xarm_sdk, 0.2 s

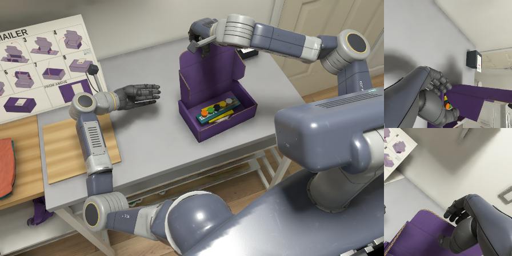R 601 15 1075, 26 4 -97, 95 14 26, 35, tips 15 22 124, 21 72 126, 4 72 125, -12 72 122, -27 74 109. L 586 171 963, -24 -97 -3, -75 17 64, 41, tips 15 -19 124, 21 -75 125, 4 -75 126, -13 -76 122, -27 -78 110. Base. Camera -72 270 1715, 53 -17 -83, -34 -94 -2
right.set_servo_cartesian([600.8, 15.3, 1075.5, 164.8, 0.0, 98.3])
right.set_gripper_position(311)
right.move_thumb(14.7, 21.9, 124.1)
right.move_index(21.1, 71.9, 125.7)
right.move_middle(4.0, 72.2, 125.2)
right.move_ring(-12.4, 72.3, 121.8)
right.move_little(-27.2, 74.3, 109.0)
left.set_servo_cartesian([586.0, 170.9, 963.0, 92.5, -50.1, -16.1])
left.set_gripper_position(365)
left.move_thumb(14.9, -18.7, 124.3)
left.move_index(21.1, -74.6, 125.3)
left.move_middle(3.5, -75.1, 125.5)
left.move_ring(-13.0, -75.5, 121.8)
left.move_little(-27.5, -77.6, 109.5)
base.move(0.0, 0.0, 0.0)

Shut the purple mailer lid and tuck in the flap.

right.set_servo_cartesian([600.8, 15.0, 1075.5, 164.8, 0.0, 98.3])
right.set_gripper_position(230)
right.move_thumb(14.7, 26.0, 124.1)
right.move_index(21.1, 65.8, 125.7)
right.move_middle(4.0, 67.2, 125.2)
right.move_ring(-12.4, 66.8, 121.8)
right.move_little(-27.2, 69.2, 109.0)
left.set_gripper_position(697)
left.move_thumb(14.9, 3.3, 124.3)
left.move_index(21.1, -96.7, 125.3)
left.move_middle(3.5, -96.3, 125.5)
left.move_ring(-12.0, -93.1, 121.9)
left.move_little(-27.5, -95.2, 107.1)
base.move(-0.2, 0.0, 0.0)
